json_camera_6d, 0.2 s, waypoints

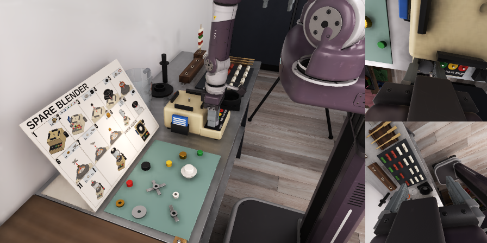R 400 -488 1122, 1 81 59, 82 34 -47, 94. L 112 -6 973, 1 81 58, 36 -54 76, 37. Base. Camera 632, -1 -81 -58
{"right": {"position": [0.400, -0.488, 1.122], "rotation": [0.576, -0.485, 0.658, 0.817, 0.336, -0.468], "gripper": 0.094}, "left": {"position": [0.112, -0.006, 0.973], "rotation": [-0.933, -0.201, 0.298, 0.359, -0.544, 0.758], "gripper": 0.037}, "base": [0.000, 0.000, 0.000]}

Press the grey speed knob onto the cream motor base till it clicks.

{"right": {"position": [0.400, -0.488, 1.121], "rotation": [0.566, -0.491, 0.663, 0.825, 0.328, -0.461], "gripper": 0.094}, "left": {"position": [0.112, 0.004, 0.980], "rotation": [-0.930, -0.209, 0.303, 0.368, -0.543, 0.755], "gripper": 0.027}, "base": [0.000, 0.000, 0.000]}
